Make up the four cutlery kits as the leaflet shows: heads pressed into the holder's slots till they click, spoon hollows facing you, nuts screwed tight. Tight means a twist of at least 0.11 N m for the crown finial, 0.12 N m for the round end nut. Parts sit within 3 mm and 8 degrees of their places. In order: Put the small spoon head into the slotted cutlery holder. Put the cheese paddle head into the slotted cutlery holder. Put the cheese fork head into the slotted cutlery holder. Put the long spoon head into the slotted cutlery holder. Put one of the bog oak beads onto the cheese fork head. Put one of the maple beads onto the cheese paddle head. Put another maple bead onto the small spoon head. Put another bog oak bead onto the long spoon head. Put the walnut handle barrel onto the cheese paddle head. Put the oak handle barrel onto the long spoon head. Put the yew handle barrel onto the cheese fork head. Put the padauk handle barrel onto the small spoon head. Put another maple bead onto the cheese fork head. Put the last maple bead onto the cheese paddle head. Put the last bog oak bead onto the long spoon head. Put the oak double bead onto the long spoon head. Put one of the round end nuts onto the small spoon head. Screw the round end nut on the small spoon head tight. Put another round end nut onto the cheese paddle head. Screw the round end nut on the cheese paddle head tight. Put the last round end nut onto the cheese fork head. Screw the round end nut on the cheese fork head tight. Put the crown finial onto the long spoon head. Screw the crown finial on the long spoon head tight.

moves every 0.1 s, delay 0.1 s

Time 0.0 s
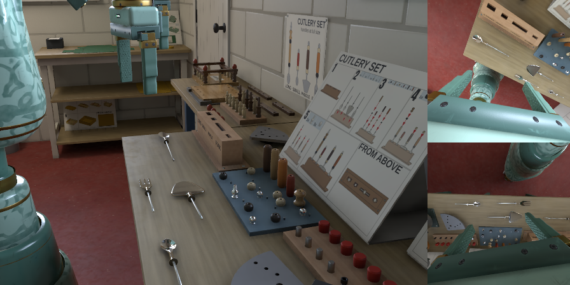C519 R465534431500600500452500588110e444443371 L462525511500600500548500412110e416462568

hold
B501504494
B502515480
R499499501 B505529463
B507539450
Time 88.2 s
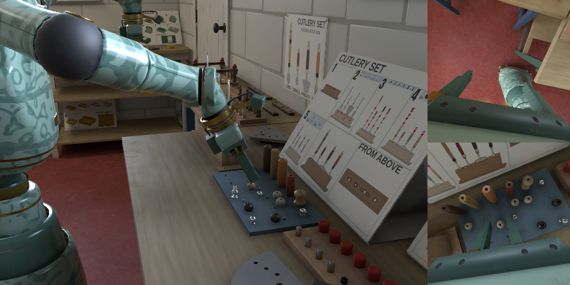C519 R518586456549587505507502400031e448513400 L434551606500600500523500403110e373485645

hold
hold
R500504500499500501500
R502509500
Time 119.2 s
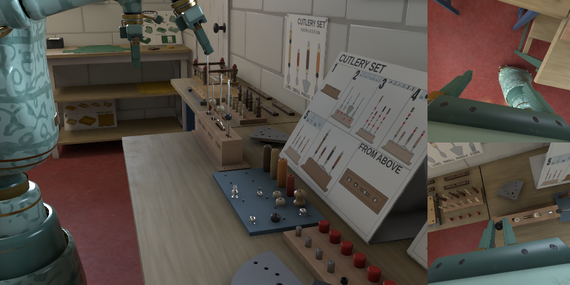C519 R495535552544589511524500403017e464485473 L434551606500600500523500403110e373485645

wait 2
R499505499
R499511500
R499514500
R499516500
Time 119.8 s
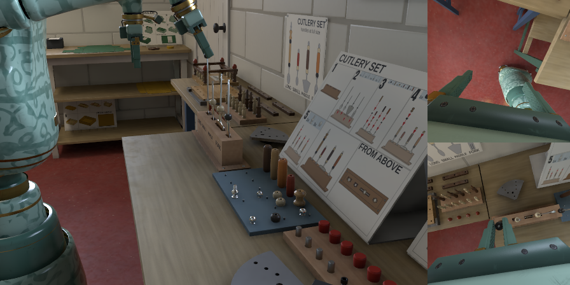C519 R495538552544589511524500403017e465486473 L434551606500600500523500403110e373485645

R500518500
R500519500
R500520500e501509500
R500521500e501510500
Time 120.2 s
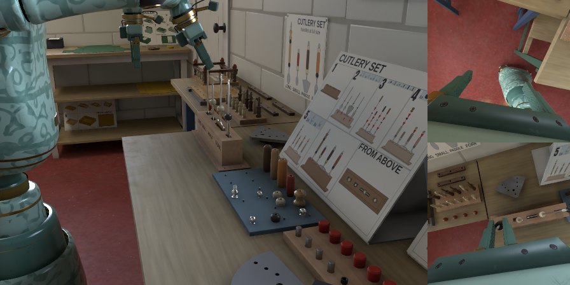C519 R495546552544589511524500403017e465491474 L434551606500600500523500403110e373485645

R500521500e501512501
R500521500e500511501
R500521500e500512501
R500520500
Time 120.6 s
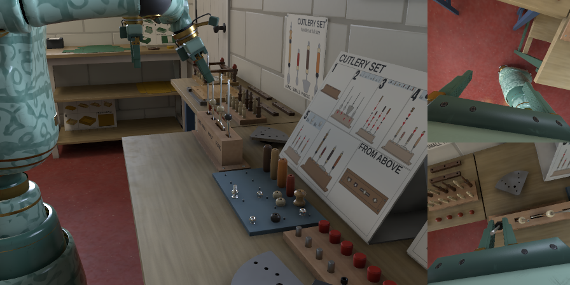C519 R495556553544589511524500403017e466496474 L434551606500600500523500403110e373485645

R500519500
R500516500
R500514500
R500511500
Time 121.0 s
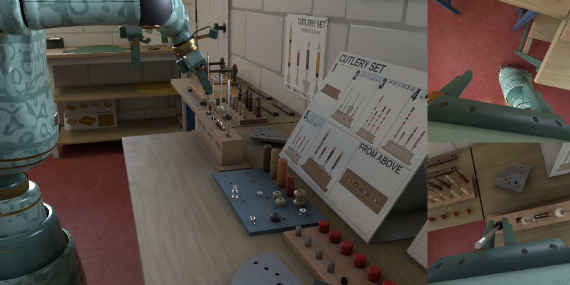C519 R495564553544589511524500403017e466501475 L434551606500600500523500403110e374485645

R501507500
hold
hold
R500500500500500500512
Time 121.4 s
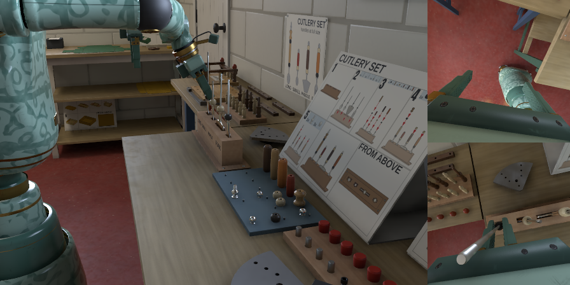C519 R495566553544589511524500403017e465503475 L433551606500600500523500403110e373485645

hold
R500499500
hold
hold
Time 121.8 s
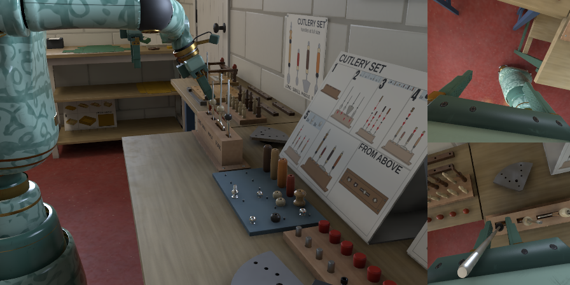C519 R495566553544589511524500403029e465503475 L434551606500600500523500403110e374485645

hold
R499500499
R494500498
R489499497
R487499496
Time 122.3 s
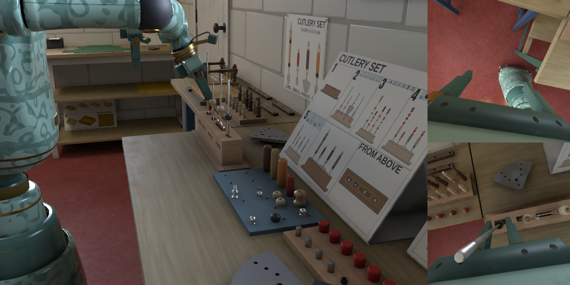C519 R493566552544589511524500403029e466503475 L434551606500600500523500403110e374485645

R487498495
R486492490500501500500
R485485483500502500500
R488475473500504500500
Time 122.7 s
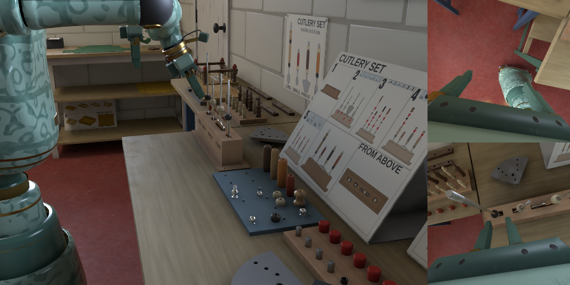C519 R487564549545589511523500403029e466500472 L434551606500600500523500403110e374485645

R491466466500505500500
R494461462500506500500
R496460461499506500500
R496460462499506500500
